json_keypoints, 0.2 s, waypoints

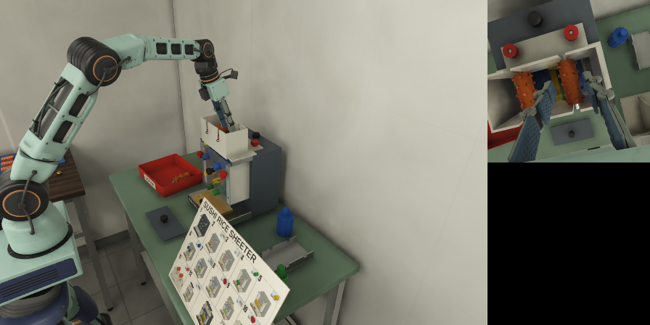R 672 119 409, 32 -1 -95, -1 -100 1, 47. Base. Camera 133 -830 841, 48 74 -48, 84 -54 0
{"arm": {"points": [633.7, 120.8, 522.9, 672.2, 153.0, 408.8, 671.4, 85.8, 409.4]}, "base": [0.0, 0.0, 0.000]}

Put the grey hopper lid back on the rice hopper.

{"arm": {"points": [573.8, 139.8, 549.8, 618.6, 164.6, 435.7, 619.2, 94.6, 442.4]}, "base": [0.0, 0.7, 0.001]}
